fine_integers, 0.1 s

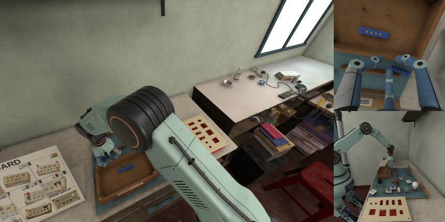R 443 337 90, -4 -1 -100, 26 96 -2, 33, tips 0 -25 147, 21 12 147, -21 12 147. Base. Camera 50 180 732, 67 -26 -70, -36 -93 0
44328,33699,8992,-4131,-30791,223,3335,0,-2504,14690,2128,1221,14660,-2131,1200,14651,0,0,0

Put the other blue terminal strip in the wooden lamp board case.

45867,35682,8691,2642,-31036,74,3314,0,-2514,14689,2094,1197,14644,-2144,1201,14647,-20,25,0
